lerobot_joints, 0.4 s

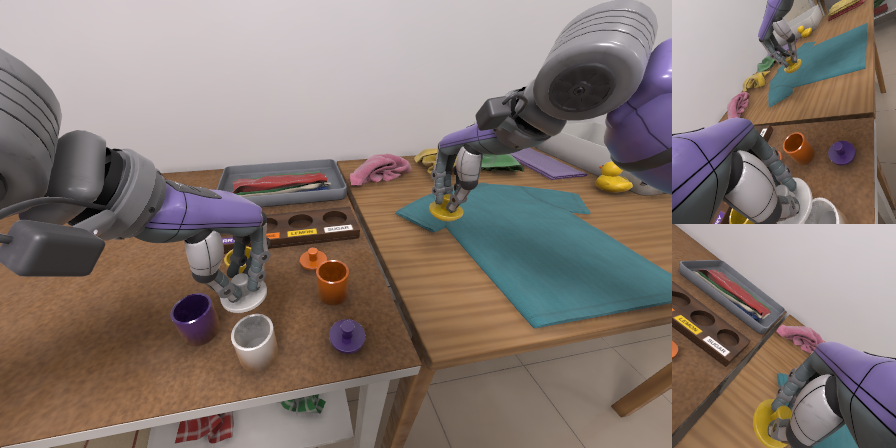R joints 123 68 -65 117 71 -83 45, 539 -262 152, 3 0 -100, 100 4 3, 8, tips 16 34 124, 22 57 126, 5 56 126, -12 51 122. L joints 120 46 -63 130 80 -78 34, 438 41 137, 2 -2 -100, -65 76 -3, 7, tips 15 -33 124, 21 -53 126, 4 -57 126, -12 -50 122. Torso joints 269. Base. Head -11 35. Camera 213 -17 367, 80 -16 -58, -20 -98 0
{"right_j1.pos": 122.9, "right_j2.pos": 67.6, "right_j3.pos": -65.1, "right_j4.pos": 116.8, "right_j5.pos": 71.2, "right_j6.pos": -83.2, "right_j7.pos": 44.8, "right_grip.pos": 8, "right_thumb_x.pos": 15.9, "right_thumb_y.pos": 33.6, "right_thumb_z.pos": 124.4, "right_index_x.pos": 22.0, "right_index_y.pos": 56.6, "right_index_z.pos": 125.6, "right_middle_x.pos": 4.5, "right_middle_y.pos": 56.5, "right_middle_z.pos": 125.6, "right_ring_x.pos": -12.5, "right_ring_y.pos": 50.6, "right_ring_z.pos": 121.6, "left_j1.pos": 120.5, "left_j2.pos": 46.4, "left_j3.pos": -63.3, "left_j4.pos": 130.3, "left_j5.pos": 80.4, "left_j6.pos": -77.5, "left_j7.pos": 33.9, "left_grip.pos": 8, "left_thumb_x.pos": 15.0, "left_thumb_y.pos": -33.1, "left_thumb_z.pos": 124.4, "left_index_x.pos": 20.6, "left_index_y.pos": -53.5, "left_index_z.pos": 125.5, "left_middle_x.pos": 3.7, "left_middle_y.pos": -57.1, "left_middle_z.pos": 125.5, "left_ring_x.pos": -12.3, "left_ring_y.pos": -49.6, "left_ring_z.pos": 121.8, "t1.pos": 268.8, "forward.pos": 0.0, "left.pos": 0.0, "turn_left.pos": 0.0, "pan.pos": -11.4, "tilt.pos": 35.4}

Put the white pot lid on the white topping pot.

{"right_j1.pos": 123.0, "right_j2.pos": 67.6, "right_j3.pos": -65.0, "right_j4.pos": 116.8, "right_j5.pos": 71.2, "right_j6.pos": -83.2, "right_j7.pos": 44.8, "right_grip.pos": 0, "right_thumb_x.pos": 18.0, "right_thumb_y.pos": 44.8, "right_thumb_z.pos": 121.3, "right_index_x.pos": 20.8, "right_index_y.pos": 47.4, "right_index_z.pos": 122.1, "right_middle_x.pos": 4.7, "right_middle_y.pos": 54.0, "right_middle_z.pos": 124.6, "right_ring_x.pos": -12.5, "right_ring_y.pos": 50.4, "right_ring_z.pos": 121.6, "left_j1.pos": 117.0, "left_j2.pos": 47.7, "left_j3.pos": -64.9, "left_j4.pos": 133.3, "left_j5.pos": 76.3, "left_j6.pos": -75.8, "left_j7.pos": 35.2, "left_grip.pos": 0, "left_thumb_x.pos": 14.5, "left_thumb_y.pos": -41.1, "left_thumb_z.pos": 122.3, "left_index_x.pos": 21.0, "left_index_y.pos": -49.8, "left_index_z.pos": 124.2, "left_middle_x.pos": 4.4, "left_middle_y.pos": -52.1, "left_middle_z.pos": 123.4, "left_ring_x.pos": -12.3, "left_ring_y.pos": -48.9, "left_ring_z.pos": 121.8, "t1.pos": 268.8, "forward.pos": 0.1, "left.pos": 0.0, "turn_left.pos": 0.0, "pan.pos": -11.4, "tilt.pos": 35.4}
